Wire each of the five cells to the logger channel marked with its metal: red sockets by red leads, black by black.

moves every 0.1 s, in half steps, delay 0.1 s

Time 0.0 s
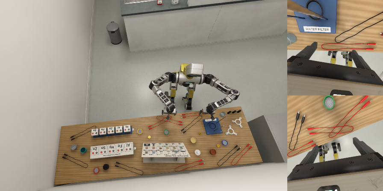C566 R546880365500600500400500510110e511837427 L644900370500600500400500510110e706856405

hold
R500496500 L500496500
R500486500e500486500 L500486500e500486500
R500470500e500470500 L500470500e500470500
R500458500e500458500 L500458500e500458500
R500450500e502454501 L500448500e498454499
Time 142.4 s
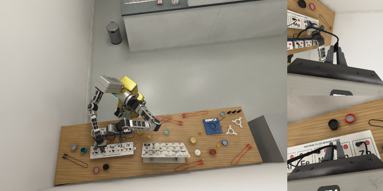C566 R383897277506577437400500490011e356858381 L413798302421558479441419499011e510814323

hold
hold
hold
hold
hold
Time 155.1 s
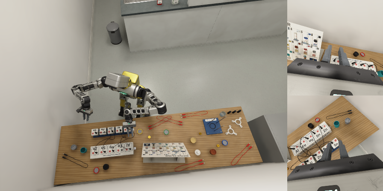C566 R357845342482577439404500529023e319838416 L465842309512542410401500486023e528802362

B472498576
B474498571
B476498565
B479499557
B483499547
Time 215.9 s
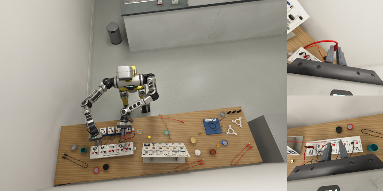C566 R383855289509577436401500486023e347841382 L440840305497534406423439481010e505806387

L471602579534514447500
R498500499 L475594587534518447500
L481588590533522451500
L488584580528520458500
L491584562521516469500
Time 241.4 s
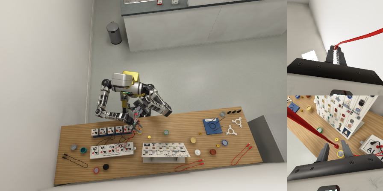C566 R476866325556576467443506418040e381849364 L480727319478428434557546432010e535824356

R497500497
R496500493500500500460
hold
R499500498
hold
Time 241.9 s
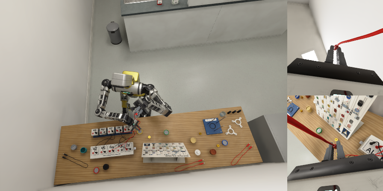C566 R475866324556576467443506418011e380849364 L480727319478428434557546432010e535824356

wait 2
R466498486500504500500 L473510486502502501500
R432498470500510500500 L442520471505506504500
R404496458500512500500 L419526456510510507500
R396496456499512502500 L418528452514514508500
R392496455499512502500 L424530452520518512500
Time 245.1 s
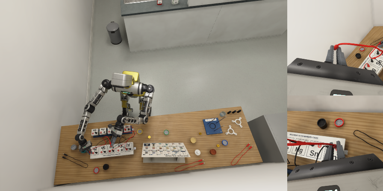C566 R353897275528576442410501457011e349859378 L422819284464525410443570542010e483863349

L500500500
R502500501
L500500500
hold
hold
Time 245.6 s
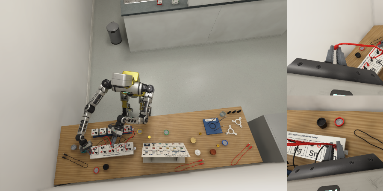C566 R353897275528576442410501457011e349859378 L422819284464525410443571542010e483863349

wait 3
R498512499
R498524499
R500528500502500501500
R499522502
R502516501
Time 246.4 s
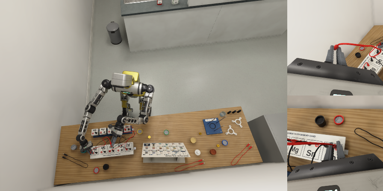C566 R353902275528577442410501457011e350861377 L422819284464525410443571542010e483863349

R500514500
R500514500
R500514500
hold
hold
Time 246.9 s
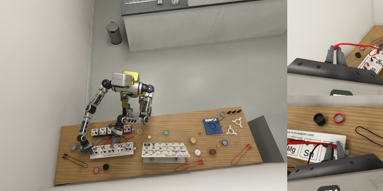C566 R353905275528577442410501457011e351862377 L422819284464525410443571542010e483863349

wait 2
R498506501
R498510501
R498518501
R498524501
R498530501
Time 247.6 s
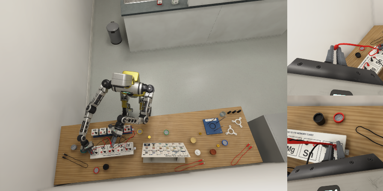C566 R353907275528576442410501457011e351863377 L422819284464525410443571542010e483863349

R497530503
hold
R497528503
hold
hold
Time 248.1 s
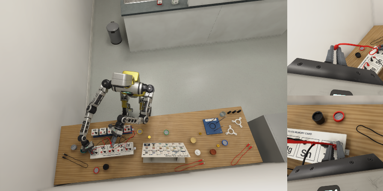C566 R353909275528576441410500457011e351864377 L422819285464525410443571542010e483863349

hold
R498510501 L499500498
R498502499504500501512 L500500500
R498500499e499488498
R502490501
R494476513
R489460524
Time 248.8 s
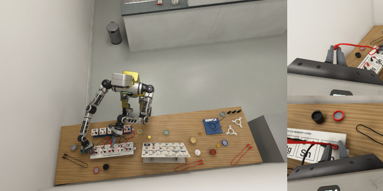C566 R353908275528577442410501457023e349863378 L422819285464525410443571542010e483863349

R487442523
R491424516
R498402508
R496386505 L497502503502500501500
R490380507 L479512515509502507500
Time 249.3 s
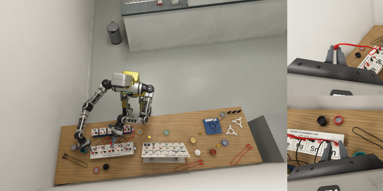C566 R351888279528577442410501457023e342855382 L422819285464525410443570542010e483863349

R478380512 L456524531515502513500
R464386519 L428538548526502518500
R457394525 L414548561533502522500
R462416525 L411560571539500524500e458500517
R472442517 L417568572541496524500e480488505
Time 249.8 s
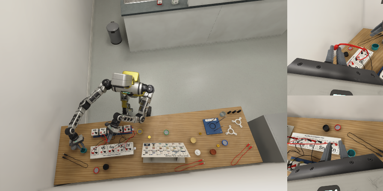C566 R343858284528577442410501457023e341841382 L407828296458538417435551556010e471865354

R486470506 L429576574544490521500e490482499
L437584576545482517500e487482501
L451590578546474515500e485482502
L466598576544466513500e484486504
R500500500 L484600570541458510500e484490506
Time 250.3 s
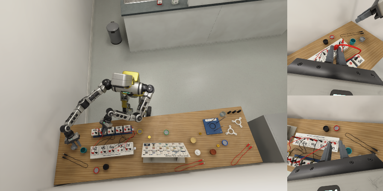C566 R340853286528577442410501457023e342838382 L390850316462561430419516557010e467861354

L497600562537452508500e483496508
L505598547527456506500e493502504
L510596532518466503500e505500497
L508594515510480501500e517498490
L505588505e521506491
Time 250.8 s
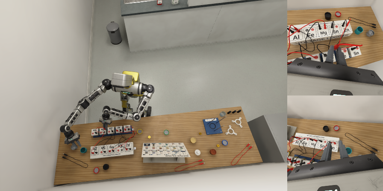C566 R340853286528577442410501457023e341838382 L390876329483576437404501527010e467860354

L502576501e515522498
L500560500502500501500e510526503
L499534502
hold
L500500500
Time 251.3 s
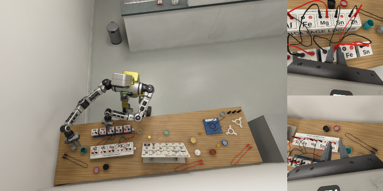C566 R340853286528577442410501457023e341838382 L391891330484577438403500525010e469864354

hold
hold
hold
L500512500
L500524500
L502528501
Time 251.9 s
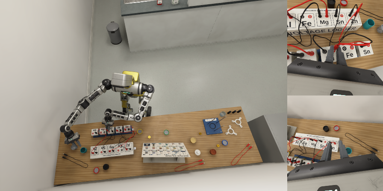C566 R340853286528577442410501457023e341838382 L391894329484577438403500525010e469866355

L502522501
L500518500
L500516500
L500514500
L500512500
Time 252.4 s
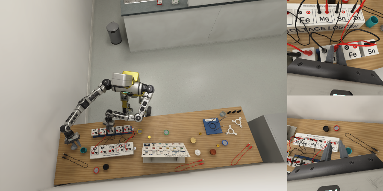C566 R340853286528577442410501457023e341838382 L391899329484577438403500525010e470868355

hold
hold
hold
L500506500
L500510500
L500518500
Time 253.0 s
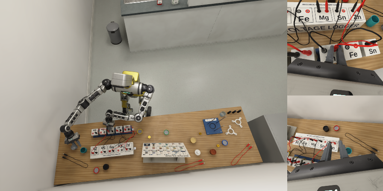C566 R340853286528577442410501457023e341838382 L391900329484577438403500525010e470869356

L502522501500500500500
L501524502
L501528502
L501522502
hold
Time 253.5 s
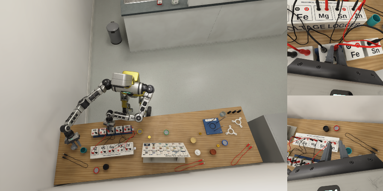C566 R340852286528577442410501457023e341838382 L391903330483575436403499525010e471871356

hold
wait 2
L501512502
L501502502505500497513
L501500502
L500498500
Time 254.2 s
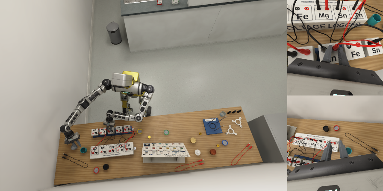C566 R340853286528577442410501457023e341838382 L391903330484576437403500525023e471871356

hold
L499496502
L502478515
L506456529e498480493
L508432531e494468490
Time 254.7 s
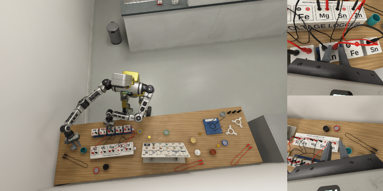C566 R340853286528577442410501457023e341838382 L391898333484576438403500525023e470869355

L507416525e493458490
L511398520e495426482
L523386515e512388472
L553392503e545372465
L586410489500498500500e582378469
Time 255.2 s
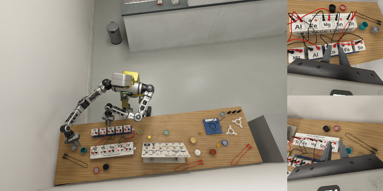C566 R340853286528577442410501457023e341838382 L398872337484576437403500525023e473846350

L613436474500496500500e613396476
L626454465502496499500e630418487
L631464462502496499500e637456495
L633468463502496501500e636486505
L634468461500496500500e635500515
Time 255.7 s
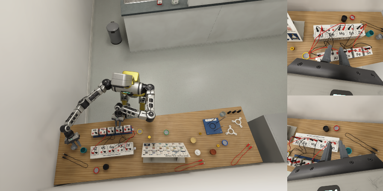C566 R340853286528577442410501457023e341838382 L430858329485576437403500522023e507829346

L634468461501496498500e630506526
L634468461501494498500e625508537
L632468460e619510548
L631466462500496500500e610510558
L626468465500496500500e595514560
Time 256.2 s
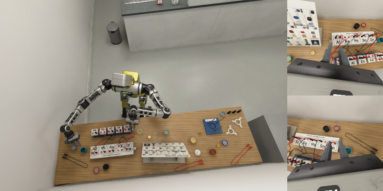C566 R340853286528577442410501457023e341838382 L465849319488577437402500519023e540831357

L604472469500496500500e572508554
L577480476e549506541
L543488487
hold
hold
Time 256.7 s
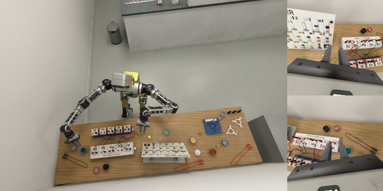C566 R340853286528577442410501457023e341838382 L482844314488577437402500518023e552833366

hold
hold
hold
B500500503
B500500509
B500500515
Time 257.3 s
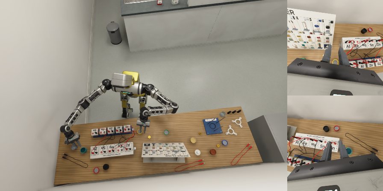C566 R342853285529577443410501456023e342838381 L483845314490577437401500516023e552833367

B500500521
L502500501500498500500 B500500527
R502500499 B500500533
B500500539
B500500544
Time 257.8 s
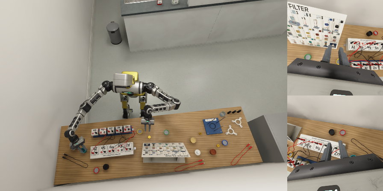C566 R359853274535577446416501446023e349838370 L497845319497577436400500505023e559833379

B500500550
L502500501 B500500555
R502500501 B500500559
B500500564
B500500568
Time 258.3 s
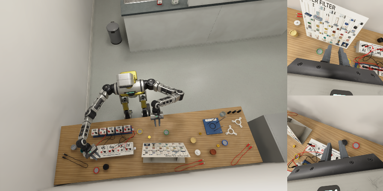C566 R396853260545577455428501430023e366838351 L521845332510577436401500484023e570833403

B500500572
B500500575
R502500501 B500500578
B500500581
B500500583
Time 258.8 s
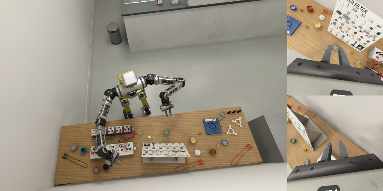C566 R448853252556577469451501413023e394838332 L549845356527577442410500457023e575833439

B500500585
B500500586
B500500587
B500500588
B500500588
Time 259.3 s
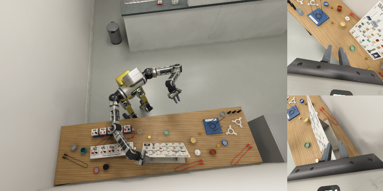C566 R508853262563577488481501402023e431838320 L570845393544577453428500431023e570833479

L499500502 B500500587
B500500586
L500500500 B500500585
B500500583
B500500580
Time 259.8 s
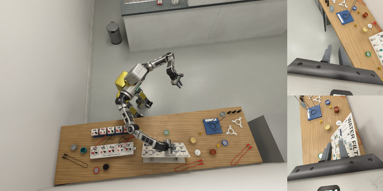C566 R561853290563577508512501401023e470838321 L579845433557577470453500412023e551833515

B500500578
B500500575
B500500572
B500500568
R501500498 B500500564
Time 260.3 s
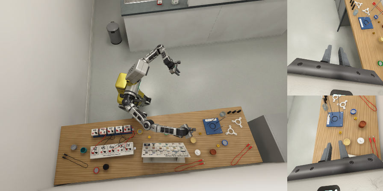C566 R597853326559577525539501408023e501838332 L576845469563577486479500402023e527833541

B500500559
B500500554
R499498498 L501500498 B500500549
B500500544
B500500539
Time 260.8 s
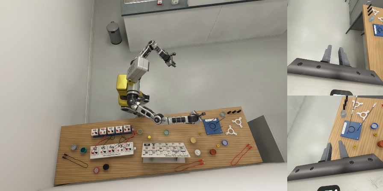C566 R617853357553577536556501417023e521838345 L568845494564577499498500400023e506833554

B500500533
B500500527
L501500498 B500500521
R499500498 B500500514
L501500498 B500500508
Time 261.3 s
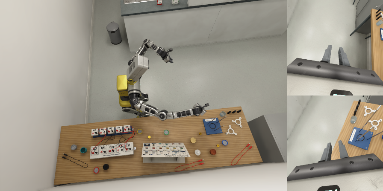C566 R624852374549577541563501423023e530838352 L563845505564577505508500400023e496833559

B498500503
B491500500
R499500498 B480500499
B467500500
B456500500
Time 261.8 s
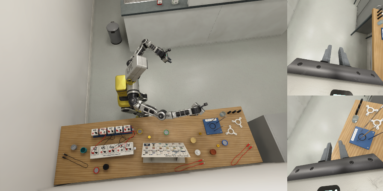C566 R617853373549577541564501423023e523838351 L555845504564577505508500400023e488833559

B447500500
B440500500
B435500500
B433500500
B434500500
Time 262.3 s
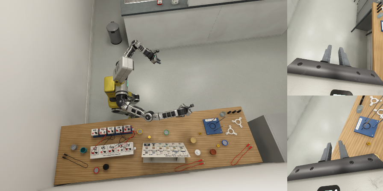C566 R584853371549577541564501423023e491838349 L523845502564577505508500400023e456833556

B437500500
B441500500
B448500500
B457500500
B468500500
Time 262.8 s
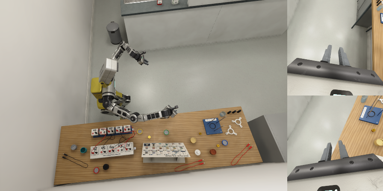C566 R554852368549577541564501423023e461838346 L493844499564576505508500400023e426833554

B480500500
B492500499
B499500495
B501500487
B501500477
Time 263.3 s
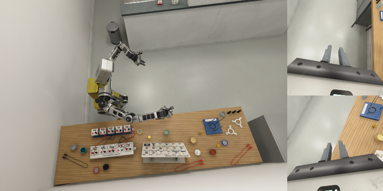C566 R549853365550577540562501422023e455838345 L490845497564577504506500400023e423833553

B500500468
R499500498 L501500498500502500500 B499500459
L501500498 B499500451
R499500498 L501500498 B500500443
B500500436
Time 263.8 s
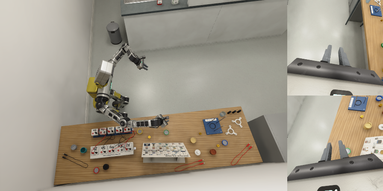C566 R535853338556577532549501413023e439838333 L498845478564576493490500401023e441833543

R501500498e493494496 L501500498 B500500430
B500500425
R498498499 B500500422
B500500419
R500502500 B500500417
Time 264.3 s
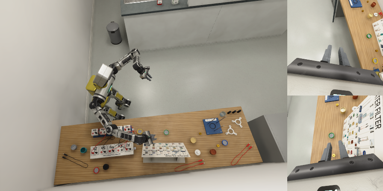C566 R502853297562577515523501403023e408838318 L505845442560577476463500407023e469833520

L501500498 B500500417
B500500418
L500500500 B500500419
B500500422
B500500426
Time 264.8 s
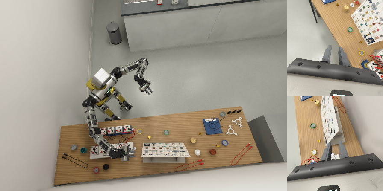C566 R455853265564577496493501400023e371838313 L501845402550577459437500423023e490833488

B500500432
B500500437
B500500444
R502500501 L499500502 B500500452
L501500502 B500500461
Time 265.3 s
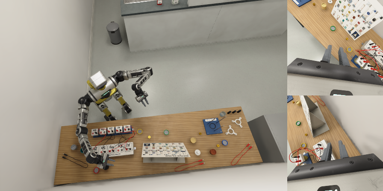C566 R415853251562577482471501404023e344838317 L490845374539577449421500439023e499833461

R503498503 B500500469
B500500478
R502500501 B500500488
L501500502
R504500501
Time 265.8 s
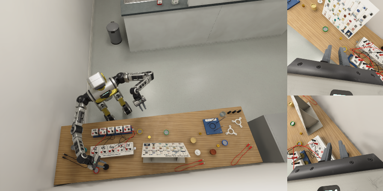C566 R403853249560577478465501406023e336838319 L486845367536577446417500444023e500833452

hold
hold
hold
R496506499499500502500
R473538492502502515500
R424598483504504537500
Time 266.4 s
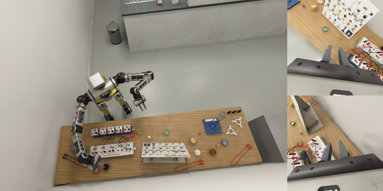C566 R402854249559578478465500406023e336838319 L486845367536577446417500444023e500833453

R359658477509504563500
R292696487517504586500
R237696511527504601500
R202668540536504608500
R195618563544504608500
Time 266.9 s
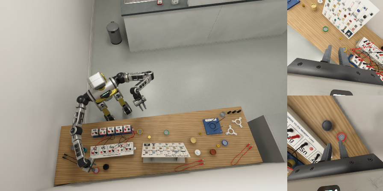C566 R353897248494599492465490407023e328850319 L486845367536577446417500444023e500833453

R221564577547506599500
R274520577541506582500
R343496562531506559500
R415490536519504535500
R469492514508502515500
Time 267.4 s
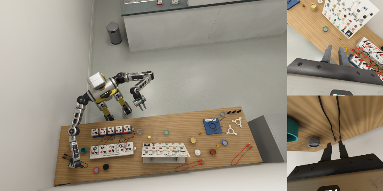C566 R294909266431567525465499406023e320858322 L486845367536576446417500444023e500833453

hold
hold
hold
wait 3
R502500499
hold
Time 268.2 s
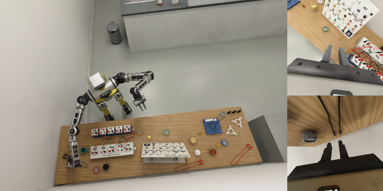C566 R292908267428564527465500406023e320858321 L486845367536577446417500444023e500833453

hold
hold
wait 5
R499500502
hold
hold
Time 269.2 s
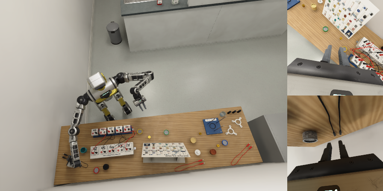C566 R292908267428564527465500406023e319858322 L486845367536577446417500444023e500833453

hold
R476512510
R453526520500502500500e453500514
R436534530
R436536530
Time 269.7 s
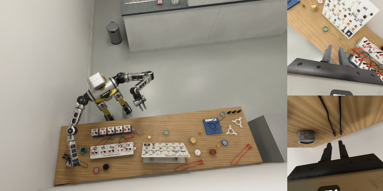C566 R284913270428564527464500407023e311858324 L486845367536577446417500444023e500833453

R443534525
R457530519
R474528511
R481530507
R488532505
